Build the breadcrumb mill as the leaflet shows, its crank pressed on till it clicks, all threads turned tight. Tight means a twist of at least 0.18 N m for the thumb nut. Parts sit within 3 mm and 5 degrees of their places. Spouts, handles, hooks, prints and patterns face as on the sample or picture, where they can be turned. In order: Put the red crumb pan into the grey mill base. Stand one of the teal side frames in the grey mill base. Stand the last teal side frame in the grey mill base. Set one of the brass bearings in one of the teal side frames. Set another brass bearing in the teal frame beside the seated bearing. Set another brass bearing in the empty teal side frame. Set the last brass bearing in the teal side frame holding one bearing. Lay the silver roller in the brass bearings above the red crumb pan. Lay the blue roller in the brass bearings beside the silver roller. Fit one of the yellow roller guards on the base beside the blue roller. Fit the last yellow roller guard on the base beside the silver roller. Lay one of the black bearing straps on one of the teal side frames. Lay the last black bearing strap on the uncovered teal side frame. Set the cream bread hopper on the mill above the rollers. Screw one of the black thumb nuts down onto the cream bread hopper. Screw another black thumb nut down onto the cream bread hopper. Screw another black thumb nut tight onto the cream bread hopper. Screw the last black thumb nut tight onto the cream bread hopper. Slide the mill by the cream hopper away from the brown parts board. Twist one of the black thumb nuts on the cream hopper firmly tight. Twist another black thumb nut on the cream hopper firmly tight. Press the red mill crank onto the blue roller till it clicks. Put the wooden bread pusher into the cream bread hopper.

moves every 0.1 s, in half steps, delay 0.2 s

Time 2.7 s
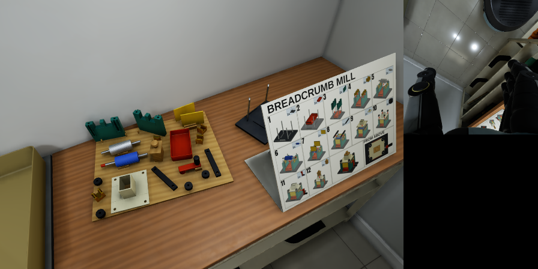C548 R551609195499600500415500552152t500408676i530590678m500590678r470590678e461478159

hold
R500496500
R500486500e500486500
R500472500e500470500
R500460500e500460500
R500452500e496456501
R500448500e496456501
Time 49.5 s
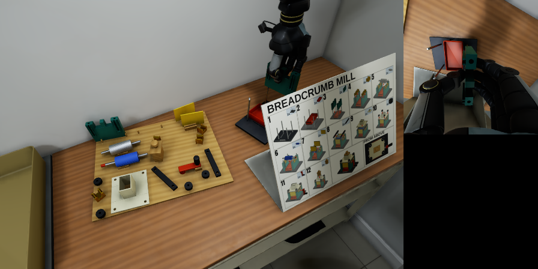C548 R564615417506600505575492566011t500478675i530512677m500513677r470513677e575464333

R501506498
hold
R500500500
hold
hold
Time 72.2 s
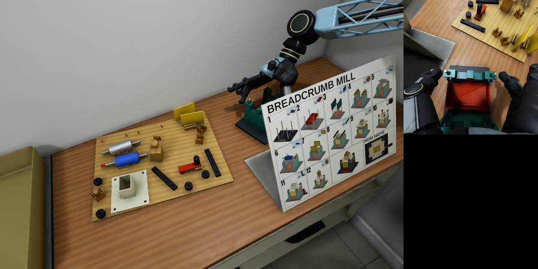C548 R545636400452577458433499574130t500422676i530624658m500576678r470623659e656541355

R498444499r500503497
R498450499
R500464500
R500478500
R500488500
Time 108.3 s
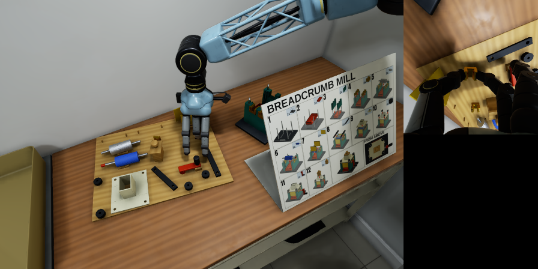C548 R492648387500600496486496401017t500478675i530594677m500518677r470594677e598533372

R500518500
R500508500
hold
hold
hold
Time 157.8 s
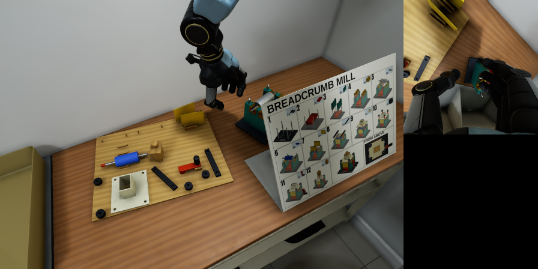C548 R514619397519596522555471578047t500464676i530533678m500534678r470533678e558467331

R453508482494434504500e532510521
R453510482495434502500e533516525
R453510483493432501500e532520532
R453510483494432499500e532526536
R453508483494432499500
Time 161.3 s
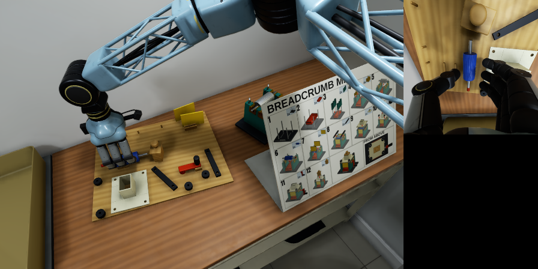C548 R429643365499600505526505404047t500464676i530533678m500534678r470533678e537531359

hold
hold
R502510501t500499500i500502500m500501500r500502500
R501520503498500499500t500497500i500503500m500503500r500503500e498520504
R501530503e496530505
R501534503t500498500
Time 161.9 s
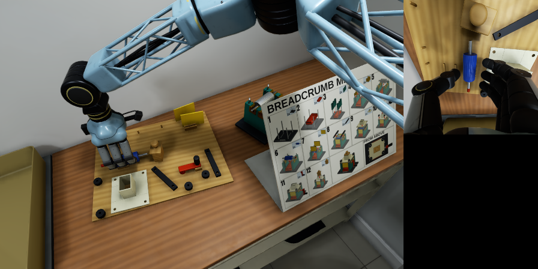C548 R429645365499600505526505404047t500464676i530534678m500534678r470534678e537533359

R502528501
R500518500
hold
hold
hold
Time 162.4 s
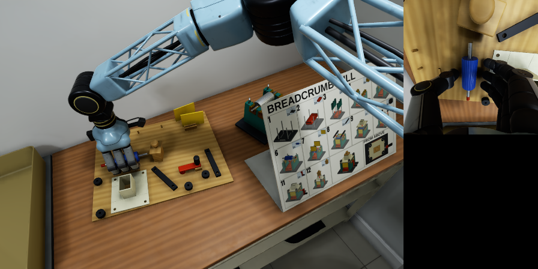C548 R429652366499600504526504404052t500462676i530536678m500537678r470536678e536537360

hold
Rt500501500i500498500m500499500r500498500
R500500500t500504500i500495500m500496500r500495500
hold
Rt500504500i500495500m500496500r500495500
Rt500504500i500495500m500496500r500495500
Rt500504500i500495500m500496500r500495500
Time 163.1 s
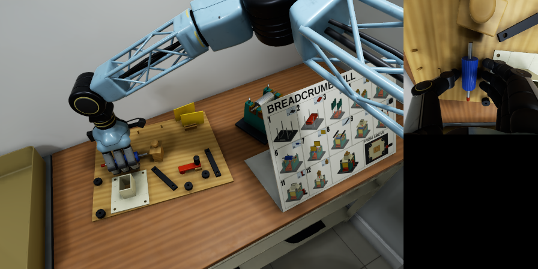C548 R429652366499600504526504404047t500464676i530532678m500534678r470532678e536537359

Rt500504500i500495500m500496500r500495500
Rt500504500i500495500m500496500r500495500
Rt500499500i500495500m500496500r500495500
Ri500495500m500496500r500495500
Ri500501500m500496500r500500499
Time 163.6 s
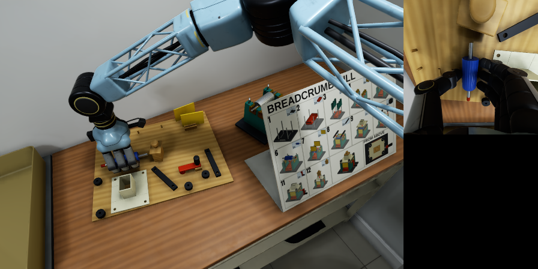C548 R429652366499600504526504404037t500469676i530526678m500529678r470526678e536537359

Rm500496500r500501500
Ri500502500m500496500
Rm500496500
Rt500504499i500497499m500499499r500498499
Rt500513496i500492498m500495498r500493498
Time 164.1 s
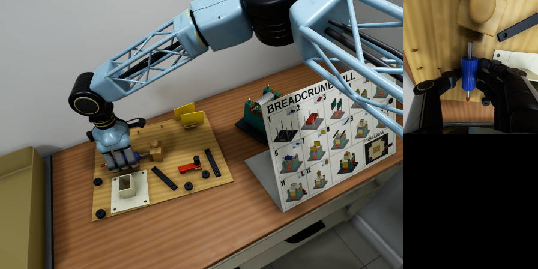C548 R429652366499600504526504404033t500467676i530525678m500523678r470525678e536537359

Rt500522493i500488497m500491497r500489497
Rt500523492i500488496m500488496r500488496
R500500500i500488496m500487496
Rr500488496
Ri500488496
Rt500522492
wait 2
R500490500
R502476501
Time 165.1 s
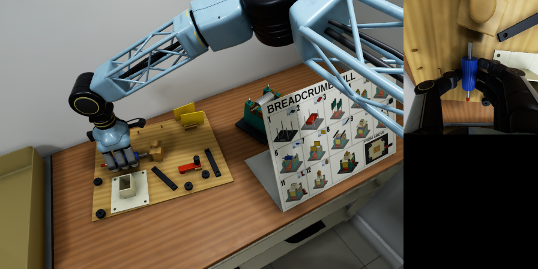C548 R429652366499600504526504404029t500470675i530522678m500522677r470522677e536537359

R502448501
R506424501500502500500e517460501
R517400505498510499500e532442501
R536392512496522498500e545432502
R558404517494536499500e562436508
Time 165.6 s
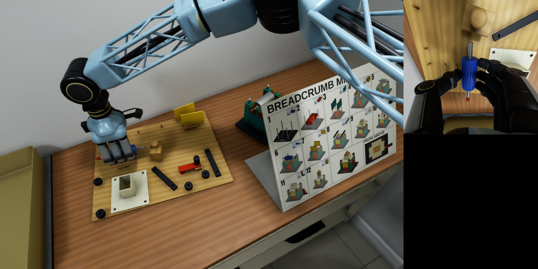C548 R430640366499600504525504403029t500470675i530522678m500522677r470522677e538531359

R581430525491548500500e579442513
R599458533489558500500e593454517
R611478536487564501500e601464518
R615492536486566502500e609468515
R617494536488568503500e614464509
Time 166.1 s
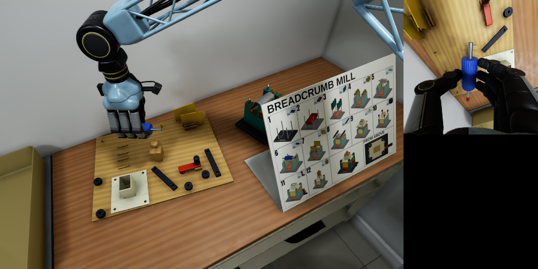C548 R450621372499600498484498401029t500470675i530522678m500522677r470522677e556515362

R618492535489568504500e617466503
R616490534490568507500e618464495
R616492534490566507500e618462486
R616492534492566508500e614460478
R615492531491566509500
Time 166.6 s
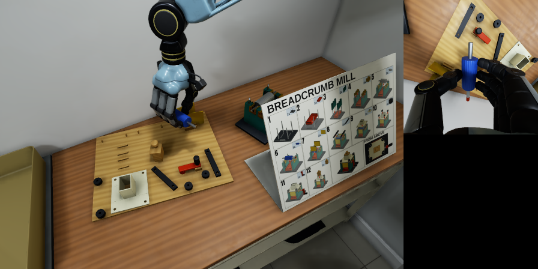C548 R480619381490599492429487431029t500470675i530522678m500522677r470522677e587505363

R617492532493566510500
R617492532495566511500
R615490531498566510500e589448447
R615492531500566511500e578446443
R613492530500566511500e563442436
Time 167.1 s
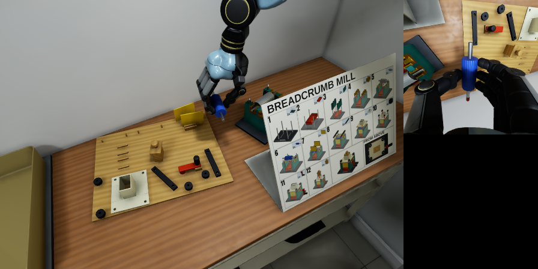C548 R511617390476597497404476486029t500470675i530522678m500522677r470522677e617492354

R613492530502566510500e545438432
R612492530503564508500e527434433
R608498528505562509500
R602510527505560509500
R583530521504548506500
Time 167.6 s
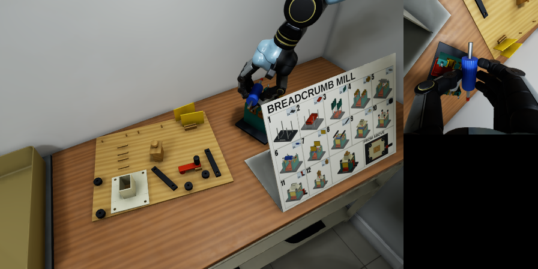C548 R542616399470594515416467544029t500470675i530522678m500522677r470522677e632476337

R559546515505536502500
R531550509504520502500
R510542502
R504530500501502498500
R502518501
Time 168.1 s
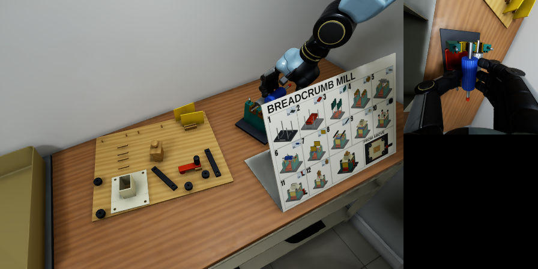C548 R558626403473592529438461568029t500470675i530522678m500522677r470522677e621467332

hold
R501504498
R500504500498500499500
hold
Rt500521493r500487496
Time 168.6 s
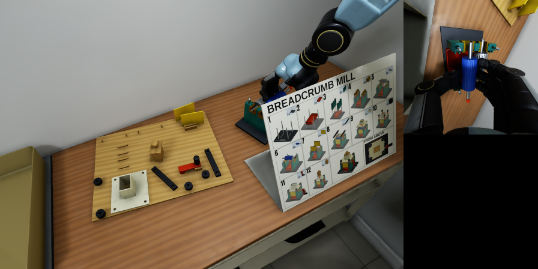C548 R559629404474592529438461568029t500470675i530522677m500522678r470523677e615467334

R501502498
hold
hold
R498504499
R495506498
R493508495
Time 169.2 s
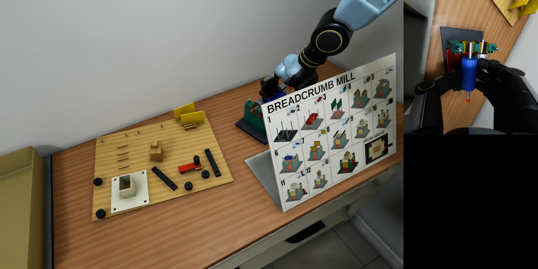C548 R559629403474592529438461568029t500470675i530522677m500522678r470522677e614467335

R495508496497502503500
R496506498
hold
hold
hold
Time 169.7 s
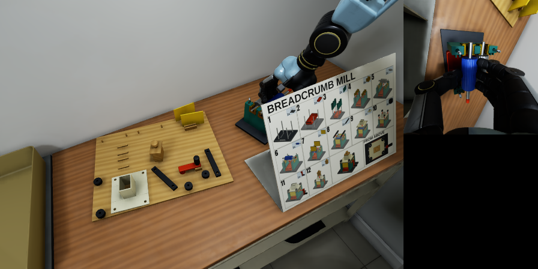C548 R558630403474592528439461569028t500470675i530521677m500521677r470522677e614468335

hold
hold
hold
R501498498502500501500
hold
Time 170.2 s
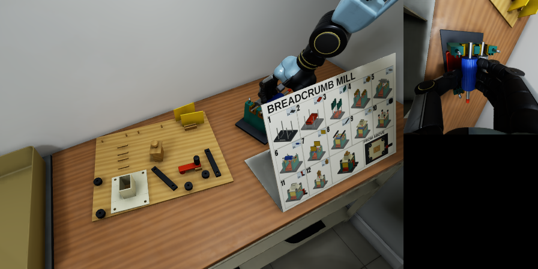C548 R558630403473592528439461569028t500470675i530521677m500521677r470522677e615469336

R498498499503502499500
R498502499
R498508499
R503510499
R500510500
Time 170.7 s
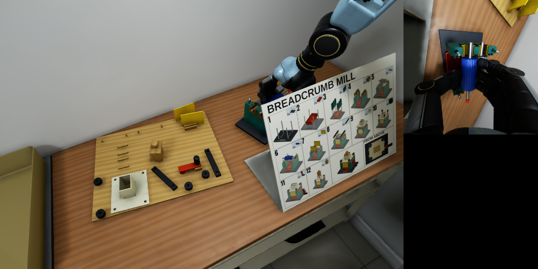C548 R557631403474592530439460569028t500470675i530521677m500521677r470522677e610467335

R498510499
R500508500
hold
hold
Rt500520494i500491497r500488496
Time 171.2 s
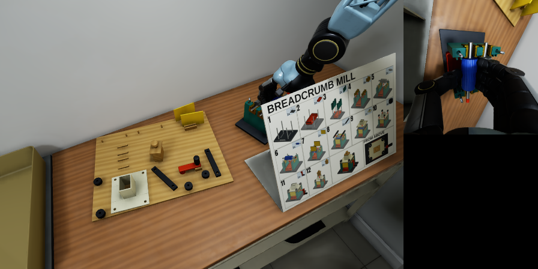C548 R558633403474592530439460569028t500470675i530521677m500521677r470522677e607468337

R500500500t500510497i500495498m500495498r500494498
Rt500500499i500500501m500501500r500501500
Rt500499500i500501500
Ri500501500m500501500r500501500
Rt500499500i500501499m500502500r500502500
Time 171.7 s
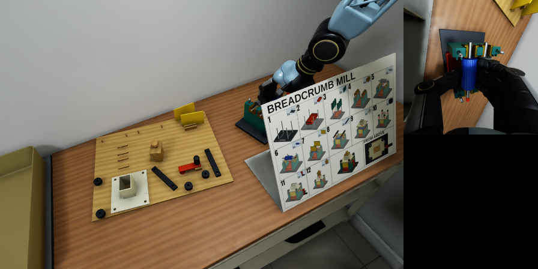C548 R558633403474592530440460569029t500469675i530521677m500521677r470522677e607468337

Rt500498500i500502500m500503500r500503500
Rt500494500i500506500m500508500r500508500
Rt500494501i500510501m500513501r500513501
Ri500509501m500514501r500514501
Rt500498501i500508501m500513501r500512501
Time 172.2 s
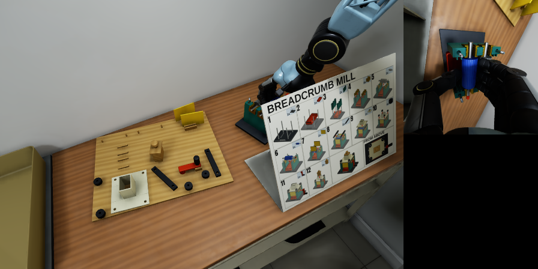C548 R558633403474592530440460569036t500466675i530525677m500525677r470525677e607468337

Rt500501500i500507501m500511501r500510501
Rr500507501
Ri500505501m500505501
Rm500497500r500498500
R497500501i500504502m500494500r500495500
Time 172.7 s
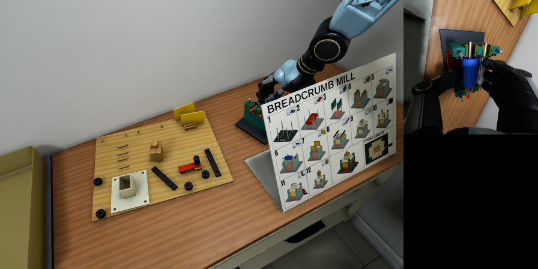C548 R558633403473592530440460569053t500464676i530533677m500540678r470540678e608468337

R497494501r500494500
R497482501m500496500r500495500
R500468500i500499500
R503464499i500497499r500499500
R503468499m500499500
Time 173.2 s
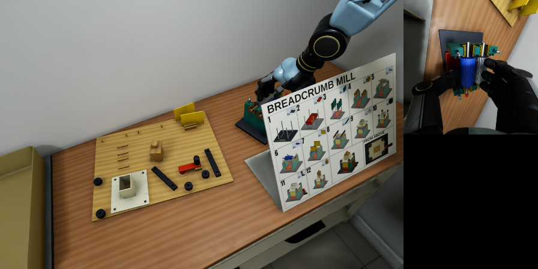C548 R557630403474592530439460569047t500464676i530537679m500534678r470534678e609467336

R500478500
R498486499
R500492500
hold
hold
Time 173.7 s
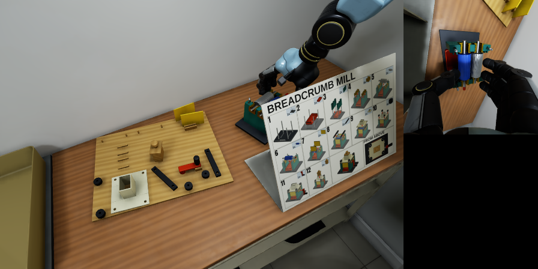C548 R558624403474592530439460569046t500464676i530534678m500534678r470533678e616464331

R500500500
R498492499t500504500i500496500m500496500r500496500
R493482501t500507500i500493500m500493500r500492500e517498492
R474474504499502497500t500510500i500490500m500490500r500489500
R449472510495504496500t500511500i500489500m500489500r500489500
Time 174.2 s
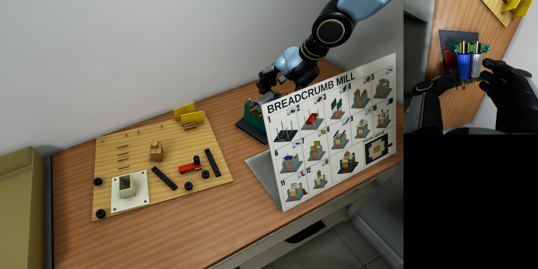C548 R557622403474592530439460569043t500465676i530532678m500532678r470532678e617464331

R416482517493508495500t500502500i500499500m500498500r500499500e456508520
R399498521492510494500t500510497i500495498m500495498r500495498
R387510522492510494500t500502500i500498500m500498500r500497500
R386516522492510494500t500504500i500496500m500496500
R384522521492510492500i500497501
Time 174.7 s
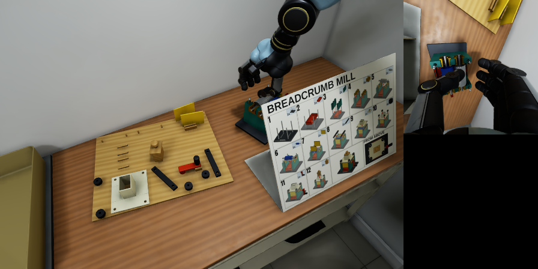C548 R539618407480594526442467575022t500476675i530523677m500522677r470522677e609466334

R382524525492512492500t500504499i500498499m500498499r500498499e409550547
R378526525490512493500t500499501i500500501m500500501r500499500e415560550
R379526526490512493500t500501500i500499500m500499500r500498500e412564546
R380526524492510494500t500508498i500496499m500496499r500495499e411566539
R384526521493510495500t500499500i500499500m500499500r500501500
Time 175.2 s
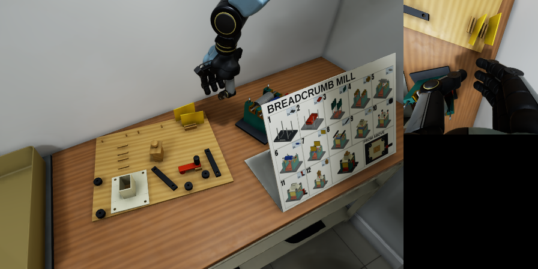C548 R507625413488598518449478583017t500479675i530520678m500519678r470518678e586478347

R400526519493510497500t500499500r500502500
R420522517495508498500t500497502m500502501
R444520513496506498500t500498501
R462518507498504499500
R481516505
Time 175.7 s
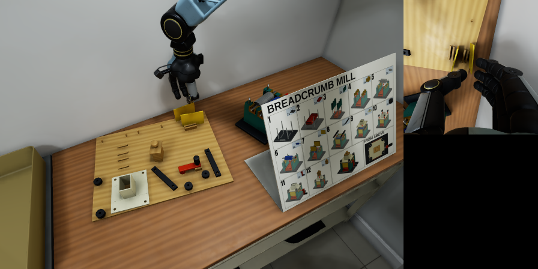C548 R480632418494599512456487589016t500479676i530519678m500518678r470519678e564496355

R495514502
R500508500
hold
hold
hold
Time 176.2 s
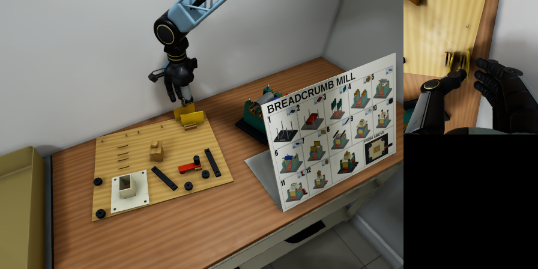C548 R476635419495599511457488589017t500479676i530519678m500519678r470519678e559501357

hold
R500510500
R499520502
R499530502e500524511
R500534500e500524511
R500528500e497518507
R498516499e497510503
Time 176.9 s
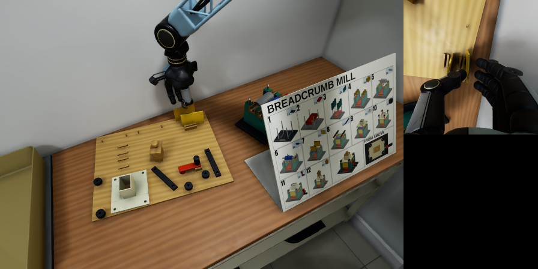C548 R476640419495599511457488589017t500479676i530519678m500519678r470519678e558506359

R501508498e497504501
hold
hold
hold
Rt500502500i500498500m500498500r500499500
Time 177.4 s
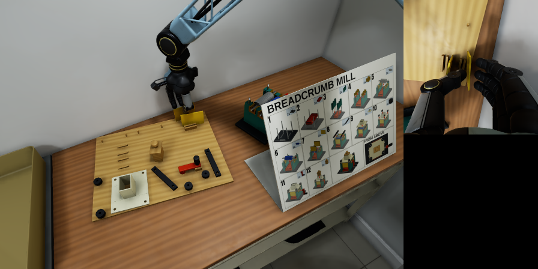C548 R476643419495599511457488589017t500479676i530519678m500519678r470519678e557507359

Rt500505500i500495500m500495500r500496500
R500500500
Rt500505500i500495500m500495500r500495500
Rt500505500i500495500m500495500r500495500
Rt500505500i500495500m500495500r500495500
Rt500505500i500495500m500495500r500495500
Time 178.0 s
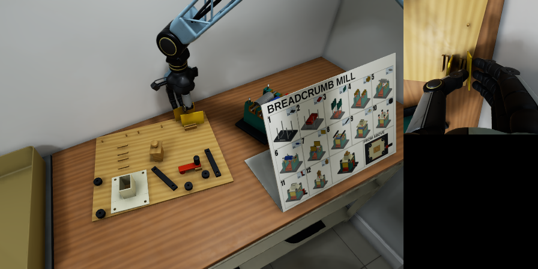C548 R476644419495599511457488589006t500484676i530514678m500513678r470515678e557507359

Rt500501500i500495500m500498500r500495500
Ri500499500r500499500
Rt500511495i500495497m500494497r500496498
Rt500521490i500491495m500489495r500492496
Rt500527486i500487494m500486494r500487494
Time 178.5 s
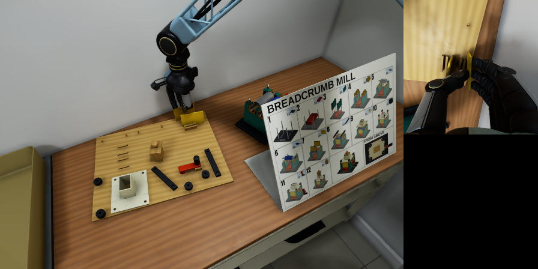C548 R476643419495599511457488589002t500485677i530509679m500510679r470510678e557507359

Rm500486494
Rr500487494
R500500500
Ri500487494
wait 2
R500488500
R502474501
